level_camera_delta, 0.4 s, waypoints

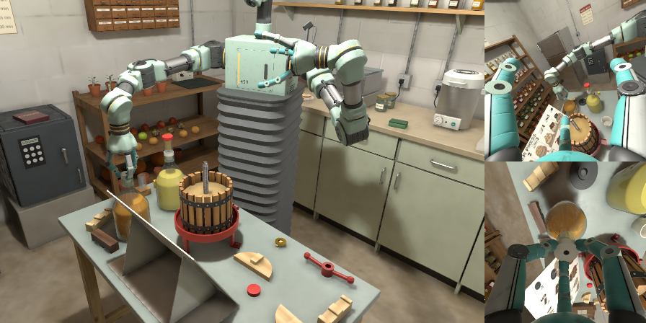R -382 559 1048, 0 100 -1, 99 0 14, 29, tips 0 -22 145, 20 14 146, -20 9 145. L 71 169 1055, -92 7 38, 38 -9 92, 142, tips 0 82 147, 71 -41 147, -71 -41 147. Base. Camera 806, 1 43 90, 100 -2 0

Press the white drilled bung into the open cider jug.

R501521500501499500485t500526486i467479476m532484478 L499500499500500500500 B500500500
